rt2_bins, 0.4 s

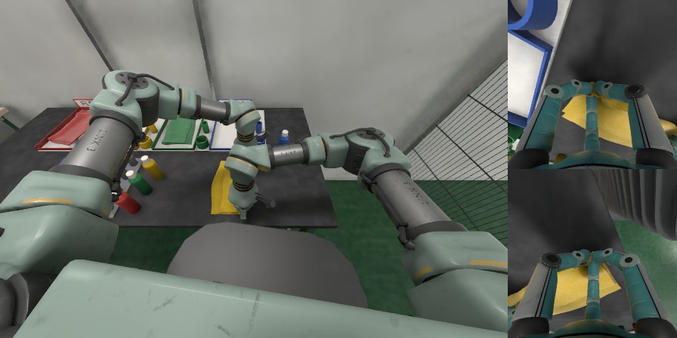R 340 81 835, -8 3 -100, -62 78 7, 1, tips 0 -12 144, 7 4 142, -4 5 140. L 554 110 837, 7 5 -100, -36 -93 -7, 5, tips 0 11 143, 7 -4 141, -9 -7 142. Base. Head 8 52. Camera 100 11 1384, 61 9 -79, 14 -99 0

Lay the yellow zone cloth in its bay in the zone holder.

0 129 130 128 128 128 128 252 128 129 128 127 128 128 128 128 127 127 129 128 128 128 128 255 128 128 128 127 129 128 129 128 128 128 128 128 128 128
